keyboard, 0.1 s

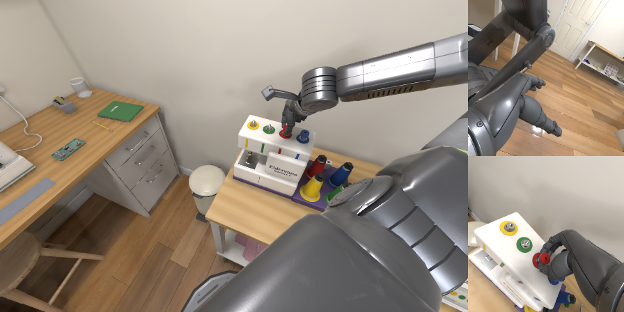R 174 396 458, -1 100 0, 12 0 99, 18, tips 15 31 123, 23 63 125, 6 64 125, -10 41 62, -21 39 56. L -220 879 -344, 12 47 -88, -99 3 -12, 96, tips 15 12 123, 21 -106 124, 4 -106 125, -13 -107 122, -28 -104 102. Base. Head -37 49. Camera 1419, 1 76 65, 100 -1 0

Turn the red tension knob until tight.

R> w1 e8 x15 thumb 0 -1 1 little 0 0 -2
